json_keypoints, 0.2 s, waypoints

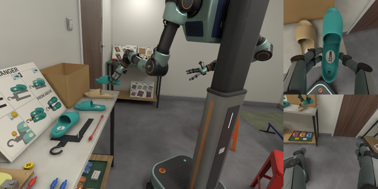R 397 -276 144, 57 66 -49, 81 -56 20, 126, tips 0 -75 146, 12 74 147, -12 74 147. L 542 359 100, 36 36 -86, 70 -72 0, 38, tips 0 28 145, 12 -28 147, -12 -28 146. Base. Camera -552 790 430, 80 -50 -34, -51 -86 7
{"right": {"points": [328.1, -355.3, 202.2, 338.1, -235.8, 129.0, 455.9, -317.1, 158.2], "thumb": [0.0, -74.9, 145.6], "index": [11.5, 73.7, 146.7], "middle": [-11.5, 73.7, 146.7]}, "left": {"points": [498.6, 316.0, 203.4, 562.6, 338.3, 100.1, 521.8, 380.0, 100.4], "thumb": [0.0, 27.7, 144.6], "index": [11.5, -27.5, 146.9], "middle": [-11.5, -28.0, 145.6]}, "base": [0.0, 0.0, 0.000]}

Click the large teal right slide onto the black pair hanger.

{"right": {"points": [328.0, -355.2, 202.2, 338.1, -235.7, 128.9, 455.9, -317.0, 158.4]}, "left": {"points": [480.5, 325.5, 203.6, 543.0, 342.9, 100.4, 518.4, 378.6, 100.6], "thumb": [0.0, 6.3, 137.6], "index": [11.5, -3.6, 139.5], "middle": [-11.5, -17.1, 143.3]}, "base": [-0.1, 0.1, 0.000]}
